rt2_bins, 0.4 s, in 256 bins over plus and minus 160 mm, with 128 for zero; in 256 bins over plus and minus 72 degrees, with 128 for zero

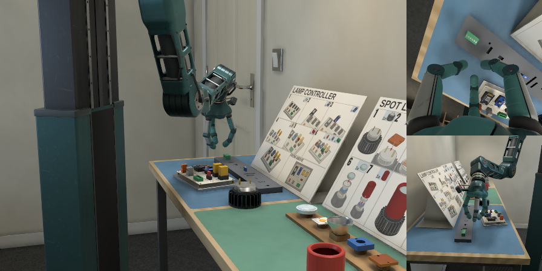R 89 479 83, -1 17 -99, 59 -79 -14, 30, tips 0 -23 152, 20 11 152, -20 12 152. Base. Camera 508 -1041 378, -29 94 -17, 96 29 -1

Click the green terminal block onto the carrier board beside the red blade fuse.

0 136 168 118 113 128 123 204 128 128 128 128 128 128 128 128 128 128 128 128
